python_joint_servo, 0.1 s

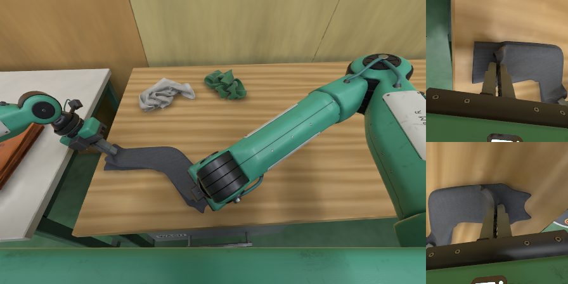R joints 89 15 -104 137 -124 80 -1, 347 32 843, 30 22 -93, -73 -57 -37, 3. L joints 71 77 -81 118 100 -67 41, 475 327 842, 3 -41 -91, 8 -91 41, 5. Torso joints 551. Base. Head 0 52. Camera 129 2 1335, 61 0 -79, 0 -100 0
right.servo_j([1.556, 0.258, -1.819, 2.384, -2.159, 1.400, -0.019])
right.gripper.move(0.003)
left.servo_j([1.247, 1.344, -1.421, 2.052, 1.749, -1.167, 0.712])
left.gripper.move(0.005)
torso.move(0.551)
base.move(0.000, 0.000, 0.000)
head.move(-0.001, 0.907)

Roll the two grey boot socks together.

right.servo_j([1.526, 0.235, -1.847, 2.372, -2.212, 1.403, 0.001])
right.gripper.move(0.000)
left.servo_j([1.216, 1.359, -1.431, 2.044, 1.749, -1.134, 0.677])
left.gripper.move(0.006)
head.move(-0.003, 0.907)
